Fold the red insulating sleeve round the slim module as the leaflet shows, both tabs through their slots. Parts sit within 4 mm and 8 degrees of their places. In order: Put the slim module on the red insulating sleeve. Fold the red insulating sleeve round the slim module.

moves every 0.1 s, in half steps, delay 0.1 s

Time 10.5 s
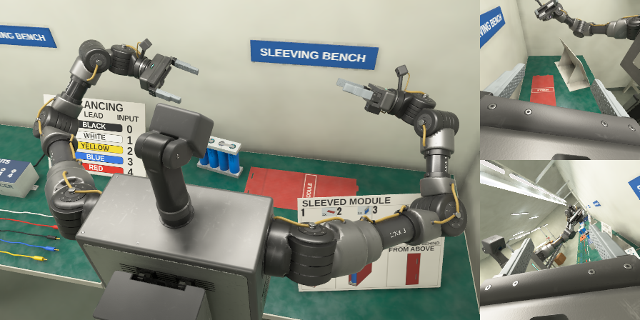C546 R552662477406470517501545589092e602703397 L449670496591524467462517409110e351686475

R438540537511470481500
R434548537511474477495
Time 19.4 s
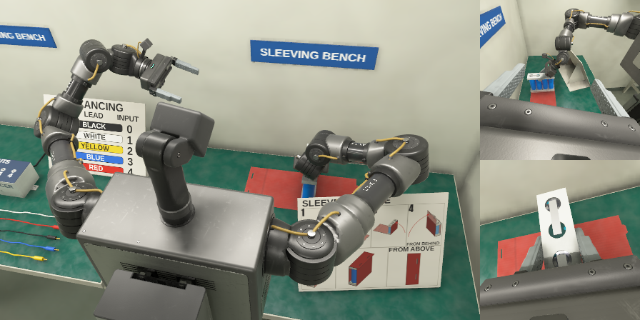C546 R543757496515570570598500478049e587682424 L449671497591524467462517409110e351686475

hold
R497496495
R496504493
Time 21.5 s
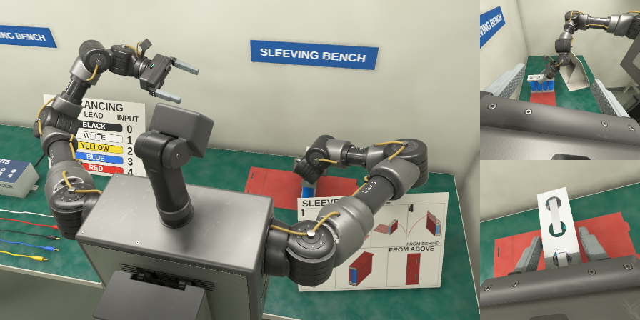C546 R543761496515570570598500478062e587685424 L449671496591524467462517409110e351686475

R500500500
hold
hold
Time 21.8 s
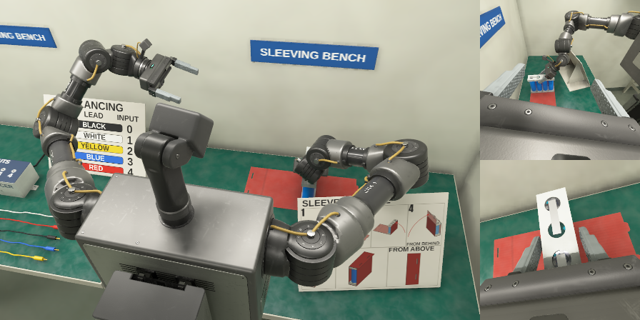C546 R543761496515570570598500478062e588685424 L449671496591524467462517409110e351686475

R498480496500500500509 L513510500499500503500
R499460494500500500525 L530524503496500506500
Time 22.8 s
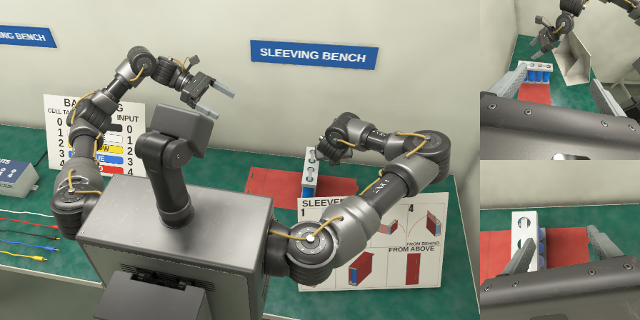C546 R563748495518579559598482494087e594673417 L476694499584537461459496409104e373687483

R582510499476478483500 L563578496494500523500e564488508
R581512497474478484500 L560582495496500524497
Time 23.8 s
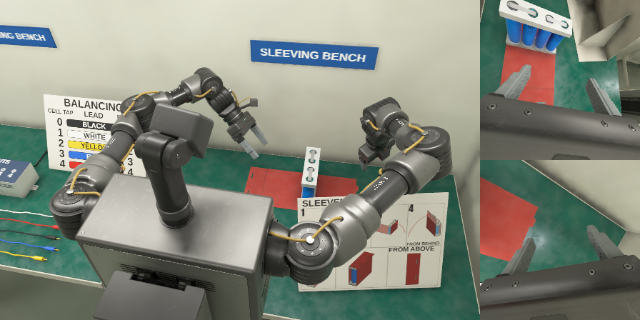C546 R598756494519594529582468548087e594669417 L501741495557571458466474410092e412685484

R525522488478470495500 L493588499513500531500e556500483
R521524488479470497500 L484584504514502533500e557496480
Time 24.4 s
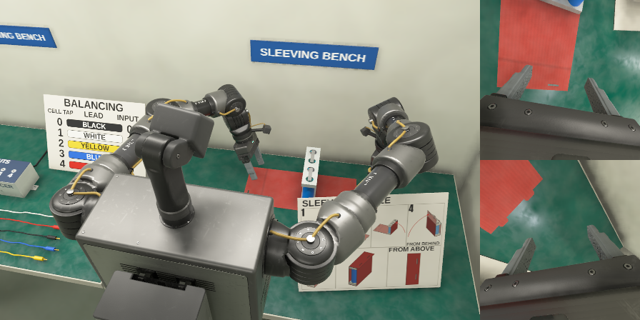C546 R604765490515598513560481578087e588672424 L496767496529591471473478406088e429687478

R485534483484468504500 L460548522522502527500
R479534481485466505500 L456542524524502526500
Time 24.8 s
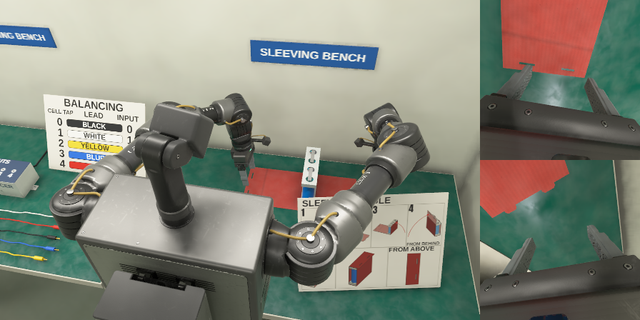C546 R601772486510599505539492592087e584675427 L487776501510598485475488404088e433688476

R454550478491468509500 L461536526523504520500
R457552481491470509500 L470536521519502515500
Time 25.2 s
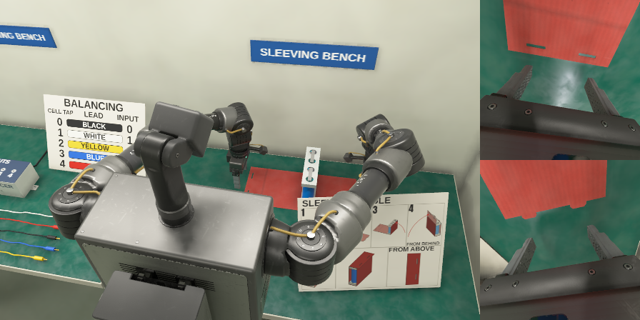C546 R592783482504600499518500598087e583681429 L480784506498600500474499404088e435691475

R493538499 L499534503501500502500
R496532500 L502528499
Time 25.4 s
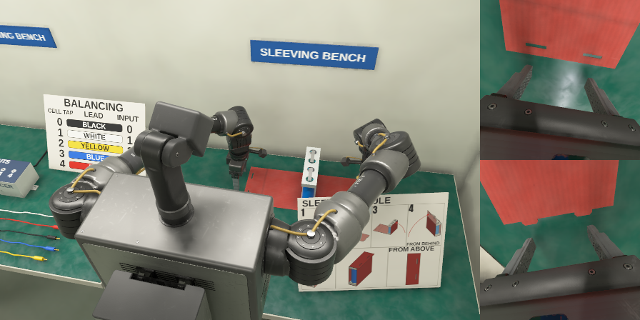C546 R591787482503600499516500599087e582684430 L479788506497600500473500404088e435693474

R497524499 L503522496
R499518498 L500516500
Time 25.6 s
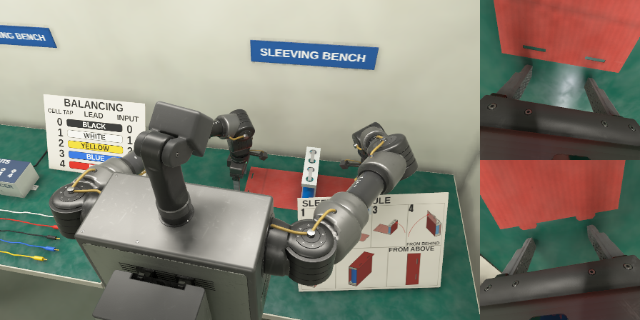C546 R590790482503600499516500599087e581686430 L480791506496600501473500404088e438695473

R500508500 L498508501
hold
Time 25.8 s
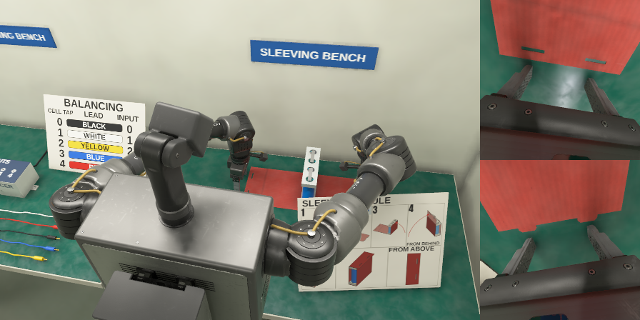C546 R590791481503600500516500599087e580688430 L480791506497600501473500404088e438696472

hold
R490502503 L514504497
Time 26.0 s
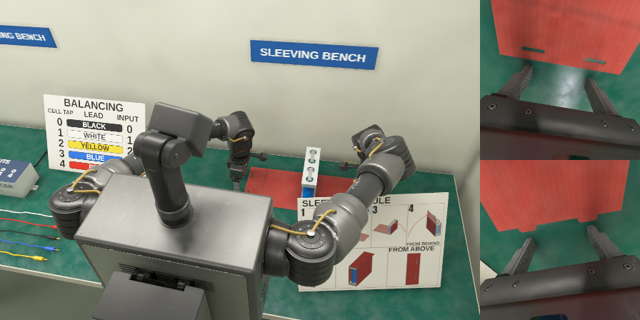C546 R590791481503600499516500599087e580688430 L480791506497600501473500404088e438696472

R479502504 L526502494
R482500504 L525500492
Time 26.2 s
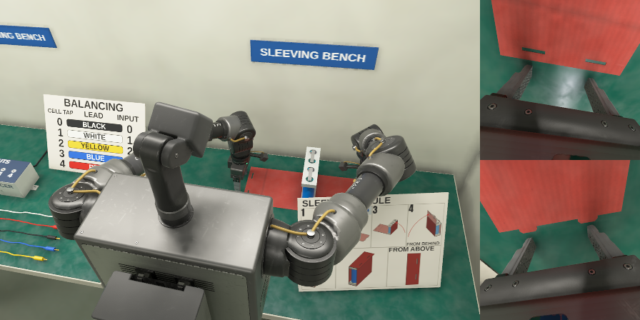C546 R590791481504600499517500599087e580688430 L480791506496600501474500404088e439696472

R492500502503500501500 L513500494502500499500
R493494504511498499500 L509494496510502497500
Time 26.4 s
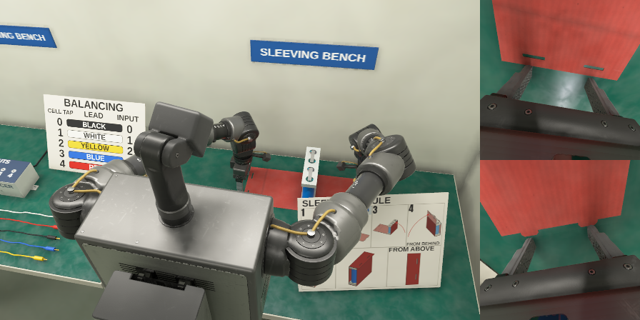C546 R588791482504600499517500599087e580688431 L482791506496600501474500403088e442697470

R493486504519500497500 L509488496517500494500
R490486503517510498500 L511488495514490493500
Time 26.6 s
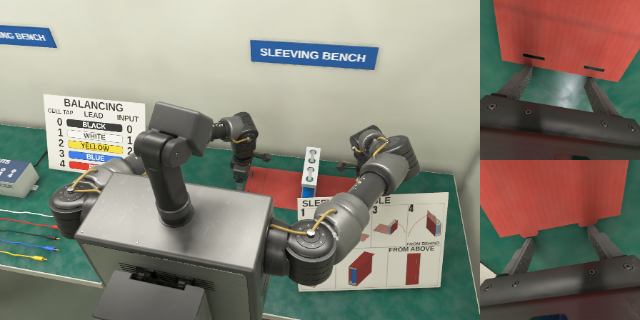C546 R588791482505600502517497598087e582687429 L483791506496600504474503403088e440696471

R491492500508518503500 L510492493505482493500
R493498499502514504500 L508496494500488496500
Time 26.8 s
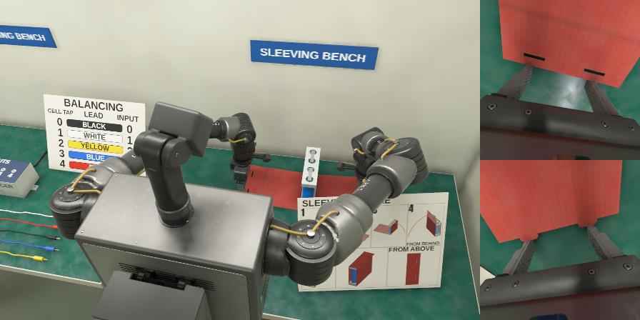C546 R588789482507599509522490597087e586685425 L483789505497599511480510403088e436695474

hold
L511498495498498496500
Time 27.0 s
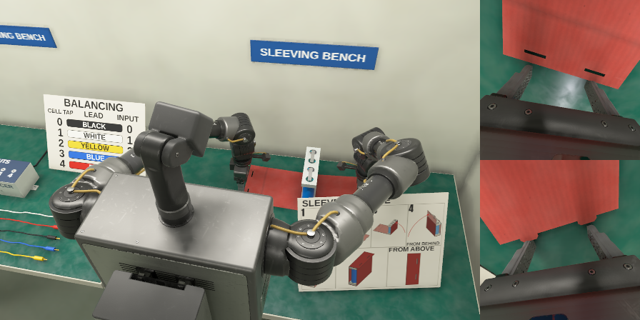C546 R588790482507599508526490596087e587685425 L482789505497599511483510402088e435695474

hold
R490498503
R490492503500502504500 L511492495
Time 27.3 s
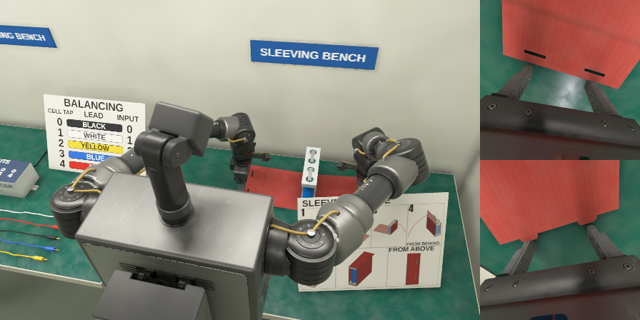C546 R588790482507599508526490596087e587685425 L482789505497599511482510402088e435695474

R486482503497502504500 L513484494496498496500
R482470504496502504500 L514476493
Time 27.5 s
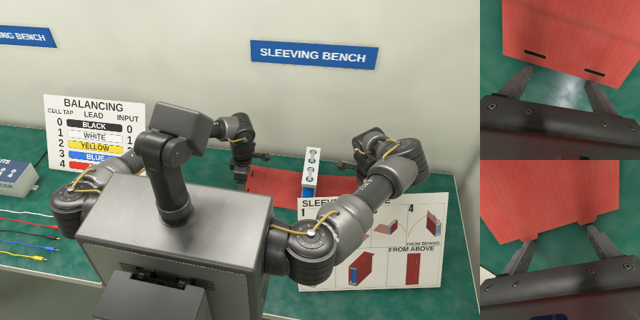C546 R588789482507599508525490596087e587685425 L482789505497599511482510402088e435694474

R478458504494502505500 L514472493496498496500
R472448507493504508500 L513470494496498496500
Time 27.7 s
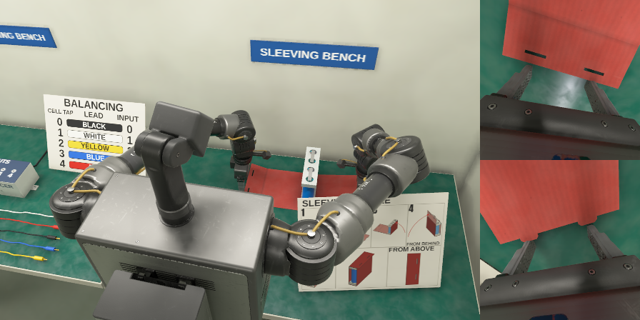C546 R588786482507600506525492596087e586683425 L483787505498600509482509402088e435693475

R464444509493504513500 L511468495493498495500
R460444509496502518500 L509466496493498495500
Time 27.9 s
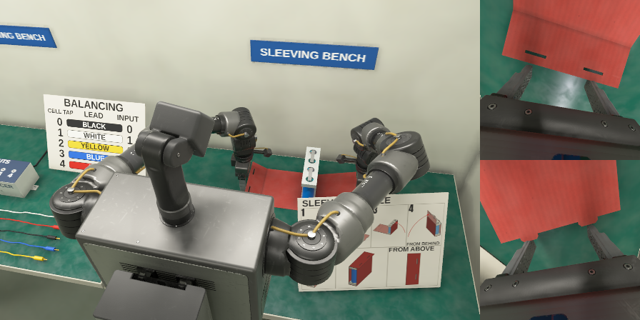C546 R586781482505600504525495597087e585680426 L485784505499600508482508402088e435691475

R456448511501502524500 L510462497492498493500
R454456512506504530500 L512460496492498488500
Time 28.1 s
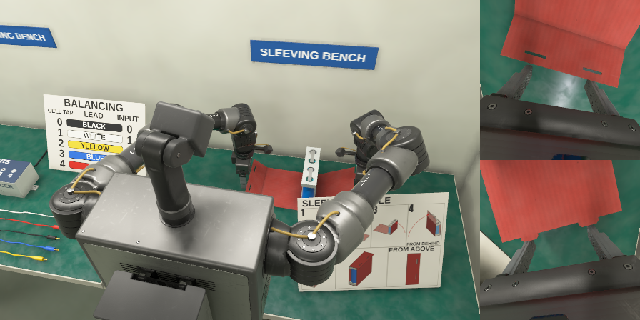C546 R583775482500600501525499597087e585677427 L486780505500600506483506402088e434689475

R454464512511504535500 L516456496492498484500
R461470511512504537500 L521454494490498480500e465474520
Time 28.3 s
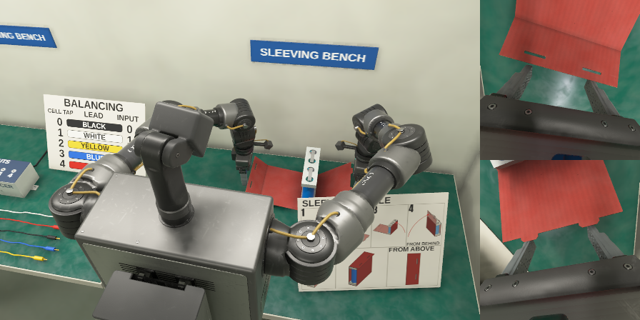C546 R579770483490599503526500597087e587675425 L487776504504600503483504401088e433687477

R466474508512504537500 L528452493490500476500e462474521
R466480508512504537500 L534454492491500473497
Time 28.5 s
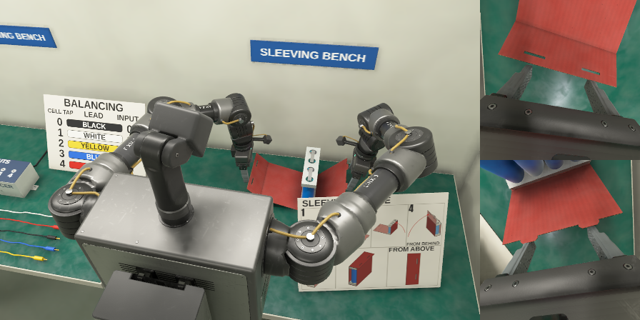C546 R574767485477597506527500596087e590675422 L489771504511599500484502401088e429684478

R462488510512502537500 L536454491493498472500
R456498511512502537500 L539456489495498471494
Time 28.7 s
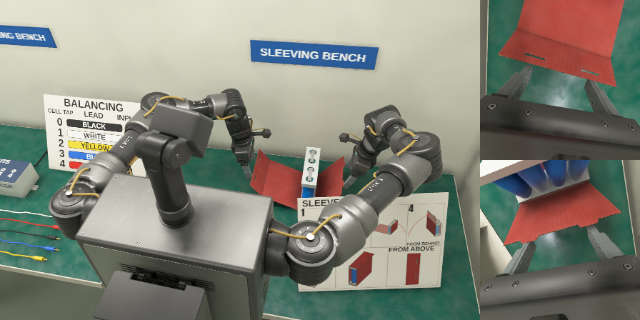C546 R572765485468594509528500596087e592677419 L491768503518598498484501401088e424682480

R453506512512502537500 L544458489495498471500
R453510512512502537500 L553458489494498470475
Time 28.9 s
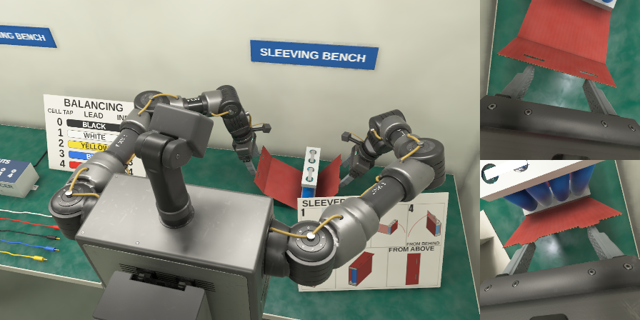C546 R566765486453587514528500596087e594680417 L496762502530595496485500401082e420682482

R451514513513502536500 L564456486494498465500
R454514512512502532500 L576456482493498463464
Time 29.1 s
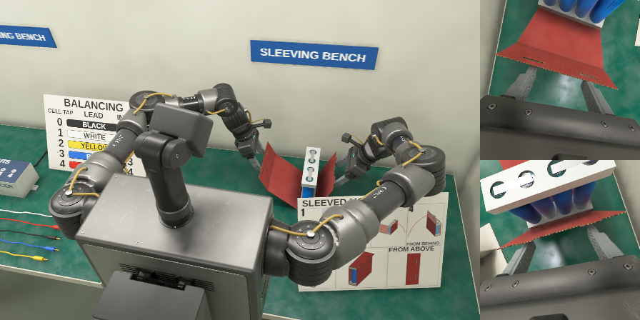C546 R563765487445582516529500596087e595685416 L500758501537593494485500401075e418682482

R458514510510502529500 L581460480495498462500
R469510509508502521500 L586466480495500462475
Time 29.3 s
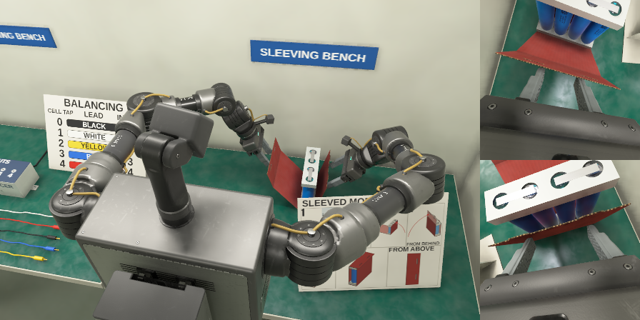C546 R556767489433571521530500596087e595690414 L509752499552585492486500401043e416684483

R484506504504500512500 L590470480494498461500
L589478478494498465496
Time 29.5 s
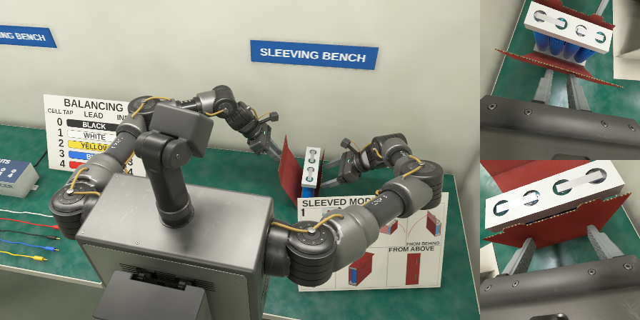C546 R553768490428565523530500595087e595694414 L518749497563578491486500401018e417688482

L584486480496498469500
L577498484496500475500
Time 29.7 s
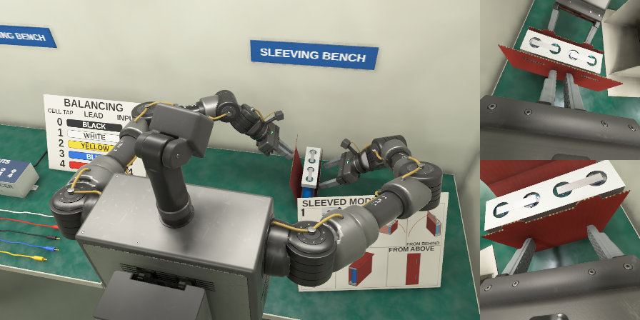C546 R553768490426564523530500595087e595695414 L526747496570571490487499401014e419692481

L569508486497498481500
L556518488499498489500
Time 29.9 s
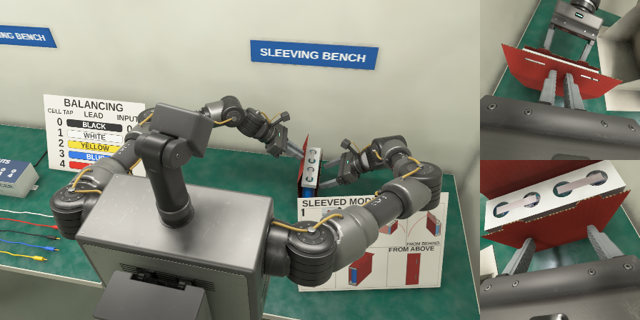C546 R552768490426564523530500595087e595695414 L536746494578561489487499401014e423696479

L540522491
L524520495501500497500
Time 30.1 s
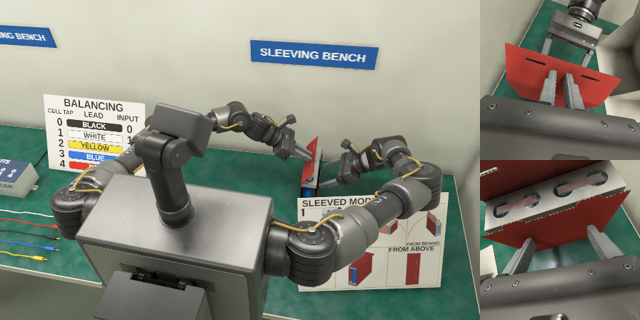C546 R552768490426564523530500595087e595695414 L542747492581558489487499401014e428698477

L513510498
L504504498
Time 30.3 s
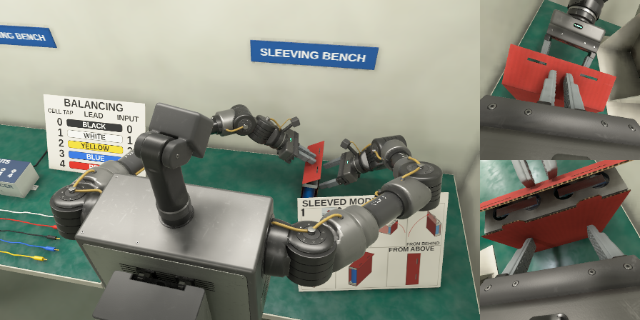C546 R552768490426564523530500595087e595695414 L545749492581558489487500401014e431699475

hold
hold
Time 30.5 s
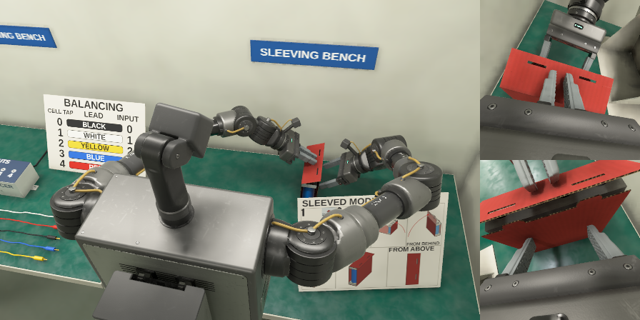C546 R552768490426564523530500595087e595695414 L546750492581557489487500401014e432700475

hold
hold
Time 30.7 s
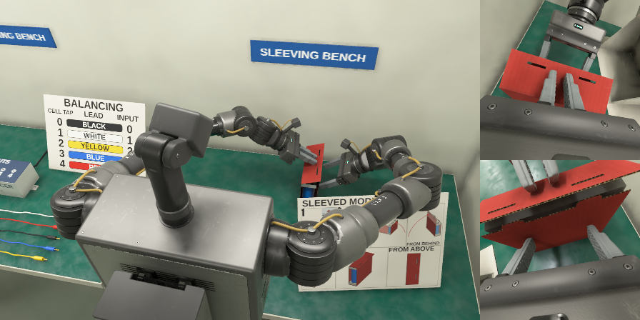C546 R552768490426564523530500595087e595695414 L546750492581557490487500401014e432700475

hold
R498500501
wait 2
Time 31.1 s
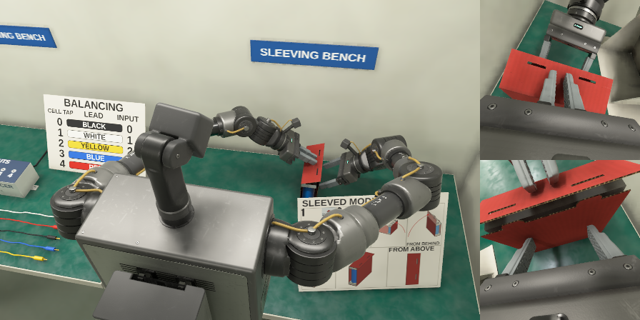C546 R552769490426564523530500595087e595695414 L546750492582557490487500401014e431700475

hold
R491498500 L502504499
R486498503 L504508498
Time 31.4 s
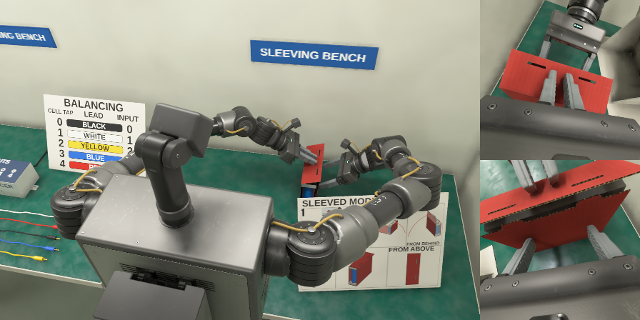C546 R552769490426564523530500595087e594695414 L546750492581557490487500401014e431700475

L504512498
L504514498
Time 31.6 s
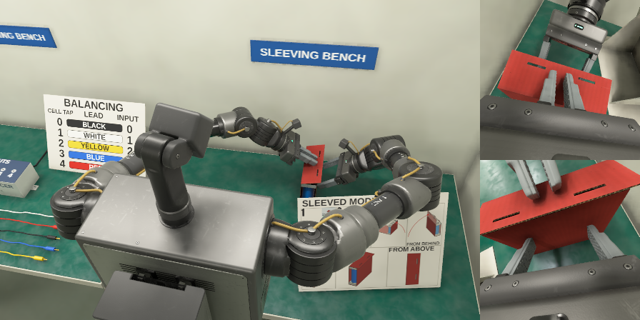C546 R551768490426564523530500595087e594695414 L546751492581557490487500401014e432700474

L502516499
L499514503
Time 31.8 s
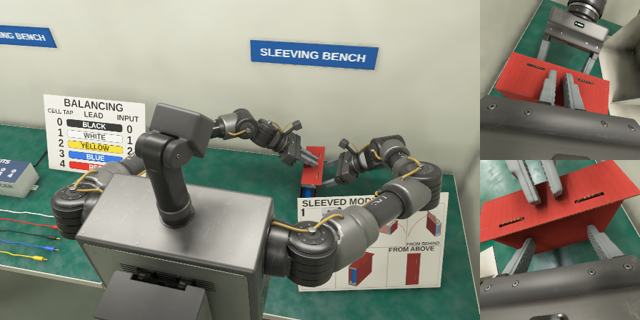C546 R551768490426564523530500596087e594695414 L547752491581557489487500401014e433701474

L499512503
L498514501
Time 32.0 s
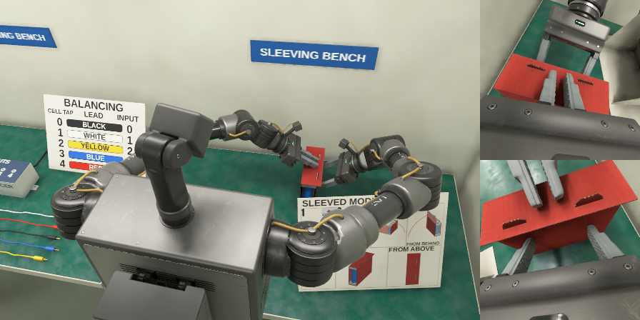C546 R551768490427564523530500596087e594695414 L547753492582557489487500401014e433702474

hold
hold
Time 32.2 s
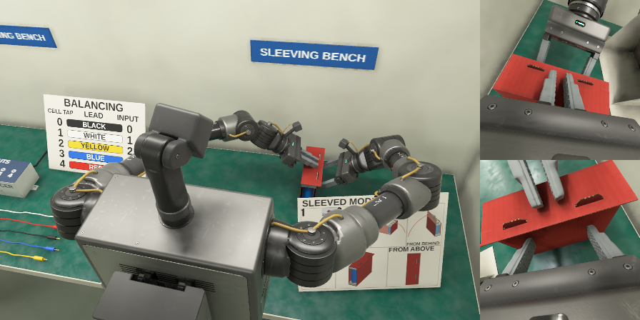C546 R551768490427564523530500596087e594695414 L547753491582556489487500401014e433702473

hold
R506502499 L493502504500500504515
R521500496 L490488503500500504537
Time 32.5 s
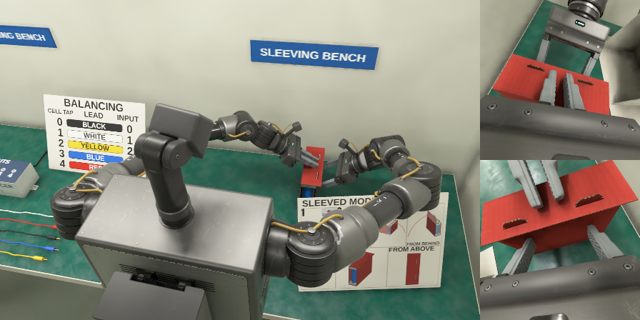C546 R551768490427564523529500596087e594695414 L547753491582556489487500401014e433702473

R538498492 L487464504
R550492488 L484440504500500500540
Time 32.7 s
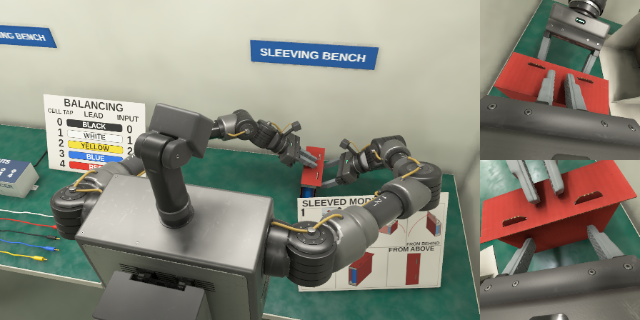C546 R553768490426564523529500596087e595695414 L546753492581557489487500401025e432701474

R559486484 L478430504500500500536
R561484483 L478430504500500500533
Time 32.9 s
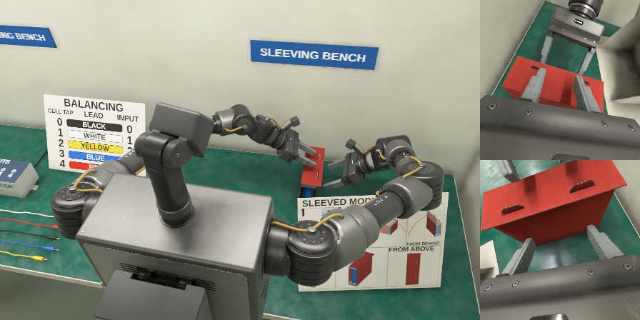C546 R558768489426564523530500596087e595694413 L544747492581557489487500401054e429698476

R551488486 L481444503
R536494491 L487462502
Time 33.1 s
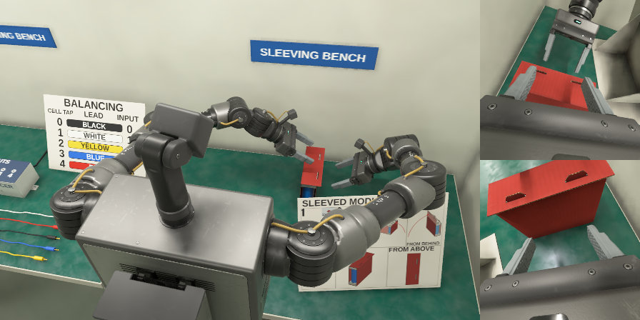C546 R564766487426564523530500595087e596692412 L542739492581557490487500401083e426694478

R520498495 L494482501
hold
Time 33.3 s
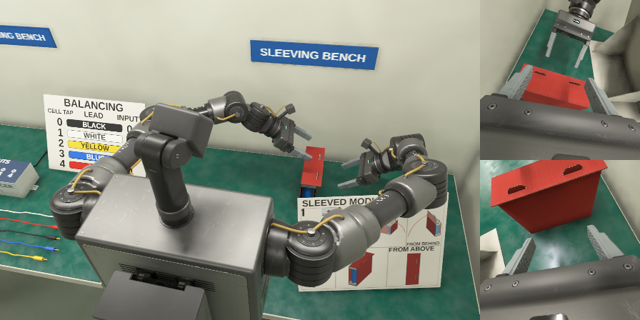C546 R569765486426564523530500595087e597691412 L540735492581557490487500401087e425692479

hold
hold
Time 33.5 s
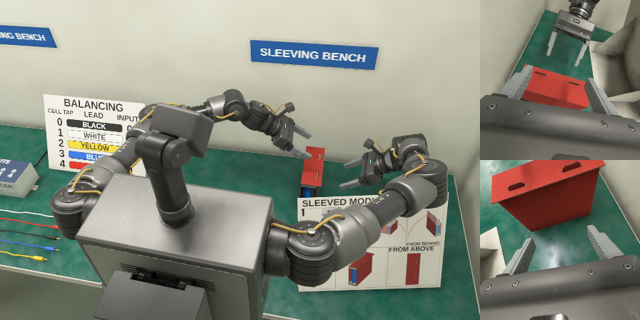C546 R569765486426564523530500595087e597691412 L540734493581557490487500401087e424691479

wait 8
L498498501
hold
hold
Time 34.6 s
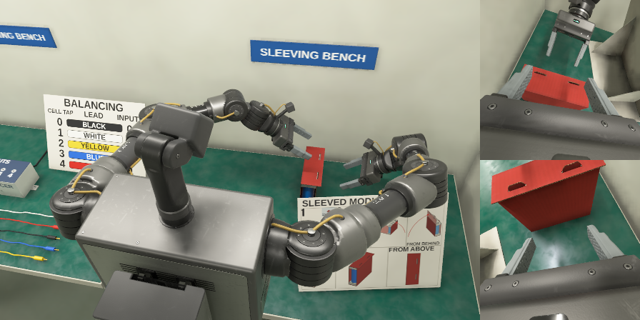C546 R569765486426564523530500595087e597691412 L540734493581557489487500401087e424691479

L499500498
